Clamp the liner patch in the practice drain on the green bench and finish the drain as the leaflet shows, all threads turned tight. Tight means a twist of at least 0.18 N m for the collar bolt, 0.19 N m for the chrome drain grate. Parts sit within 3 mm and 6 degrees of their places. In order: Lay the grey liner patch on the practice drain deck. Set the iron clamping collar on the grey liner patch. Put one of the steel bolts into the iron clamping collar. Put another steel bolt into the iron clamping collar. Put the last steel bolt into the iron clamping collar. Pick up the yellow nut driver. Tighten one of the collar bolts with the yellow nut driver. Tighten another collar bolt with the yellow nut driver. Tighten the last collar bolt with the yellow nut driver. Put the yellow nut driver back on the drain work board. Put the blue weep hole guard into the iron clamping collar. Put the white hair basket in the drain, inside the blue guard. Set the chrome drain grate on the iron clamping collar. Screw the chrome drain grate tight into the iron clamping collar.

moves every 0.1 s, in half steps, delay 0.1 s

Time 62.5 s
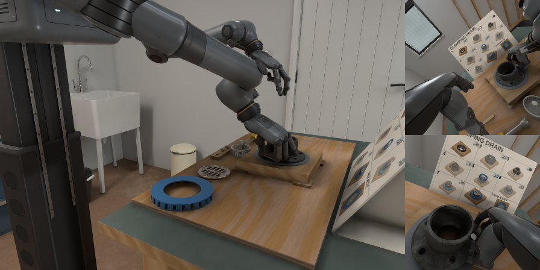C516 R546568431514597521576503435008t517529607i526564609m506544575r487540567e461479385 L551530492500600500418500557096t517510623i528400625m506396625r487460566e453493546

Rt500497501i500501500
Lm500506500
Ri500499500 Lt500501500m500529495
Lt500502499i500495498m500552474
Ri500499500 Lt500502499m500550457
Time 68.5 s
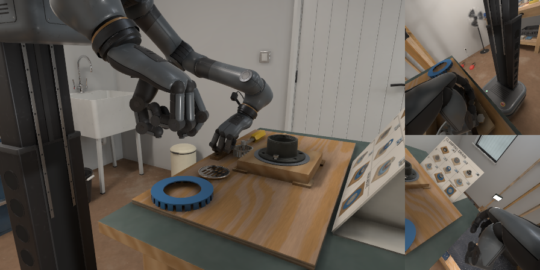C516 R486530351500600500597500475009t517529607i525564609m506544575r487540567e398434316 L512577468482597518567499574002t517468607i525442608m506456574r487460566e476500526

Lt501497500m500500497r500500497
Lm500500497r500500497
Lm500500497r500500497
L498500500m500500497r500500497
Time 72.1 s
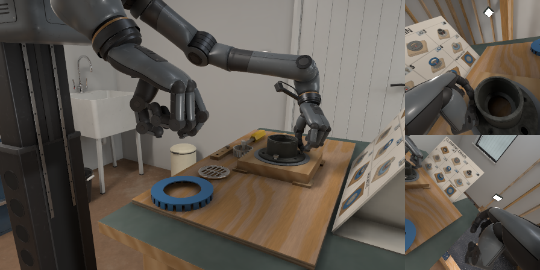C516 R486530351500600500597500475009t517529607i525564609m506544575r487540567e398434316 L567568443475597497470495595001t516467607i525444609m506455565r487458558e496495497

hold
hold
L500504500
L500508500
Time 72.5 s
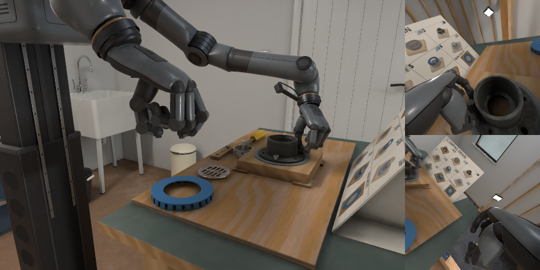C516 R486530351500600500597500475009t517529607i525564609m506544575r487540567e398434316 L567568443475597497470495595001t516467608i525444609m506455565r487458558e496495497

L500510498
L502510498
Lt501498499i500502499
Lt501499500i500501500m500501501r500501501
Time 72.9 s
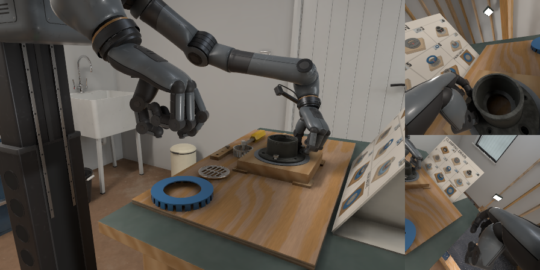C516 R486530351500600500597500475009t517529607i525564609m506544575r487540567e398434316 L567570442475597497470495595000t517464607i525446608m506455565r487458558e496495495

Lm500501502r500501502
Lm500501503r500501503
Li500502499
hold
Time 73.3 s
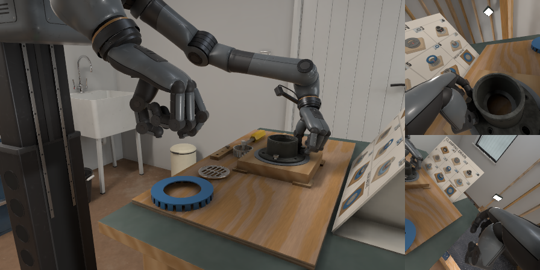C516 R486530351500600500597500475009t517529607i525564609m506544575r487540567e398434316 L567570442475597497470495595000t517464607i525446608m506456567r487459559e496495495

Lt500498499
L500502500
Lm500500501
L498502500
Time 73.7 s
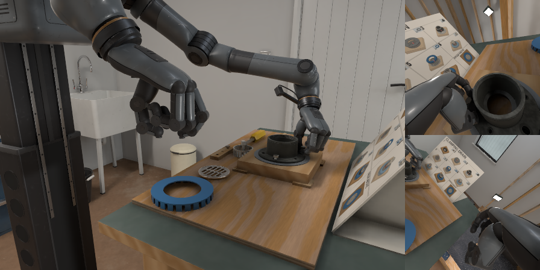C516 R486530351500600500597500475009t517529607i525564609m506544575r487540567e398434316 L567570443475597497470495595000t517464607i525446608m506456568r487459561e496495495

hold
hold
hold
Lr500500501
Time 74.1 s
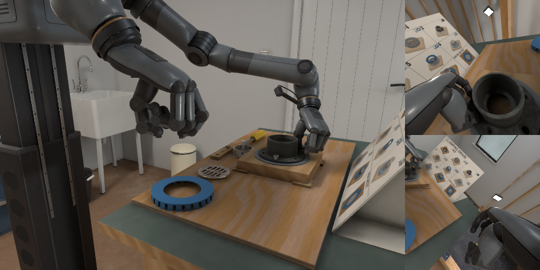C516 R486530351500600500597500475009t517529607i525564609m506544575r487540567e398434316 L567571443475597497470495595000t517463606i524448608m506456569r487459561e496495495

Lt500502501i500498501m500500501r500500502
Lt500506501i501492501m500500504r500501504
Lt500509501i501489501m500500506r500501505
Li501490501
